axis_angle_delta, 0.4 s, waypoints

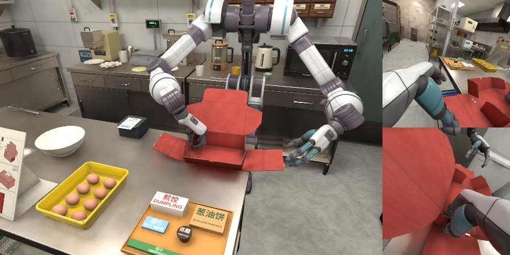R 712 -117 827, -14 -17 -98, 2 98 -17, 0, tips 17 46 153, 30 62 153, 6 67 153. L 760 309 900, 1 -74 -67, -100 5 -7, 109, tips 21 7 153, 30 -122 154, 6 -122 155. Base. Camera 1638 207 1464, -82 -30 -49, -33 94 -2

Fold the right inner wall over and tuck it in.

right position: -0.2 -0.1 -1.2; rotation: -0.31 0.95 0.01 0.5; gripper: 0.1; thumb: 0.6 2.1 -0.7; index: -0.1 -0.7 -0.3; middle: 0.0 -0.5 -0.2
left position: 0.2 0.4 -4.9; rotation: 0.60 0.65 -0.47 0.1; thumb: 0.0 0.0 0.0; middle: 0.0 -0.1 0.0
base: 0.0 0.0 0.0
